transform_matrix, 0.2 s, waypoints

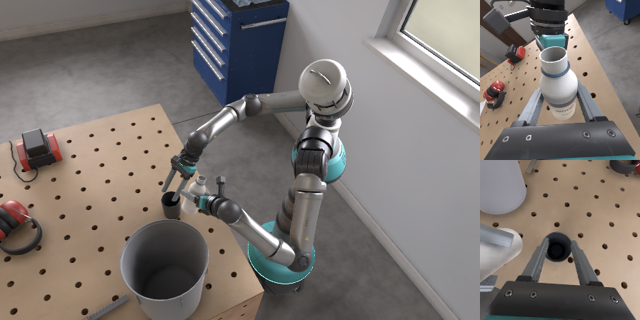R 473 290 1019, 26 55 -79, 91 -42 1, 46. L 384 292 1070, 72 -46 -52, -68 -60 -42, 54. Camera 85 963 2094, 14 -64 -75, -95 -30 8
right matrix: 0.321 0.910 0.264 0.473 0.721 -0.415 0.555 0.290 0.614 0.012 -0.789 1.019; gripper: 0.046
left matrix: 0.117 -0.682 0.722 0.384 -0.658 -0.597 -0.458 0.292 0.743 -0.422 -0.519 1.070; gripper: 0.054

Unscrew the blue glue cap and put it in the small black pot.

right matrix: 0.313 0.912 0.265 0.492 0.725 -0.409 0.553 0.267 0.613 0.019 -0.790 1.069; gripper: 0.080
left matrix: 0.290 -0.576 0.764 0.392 -0.597 -0.733 -0.326 0.330 0.748 -0.361 -0.556 1.134; gripper: 0.045
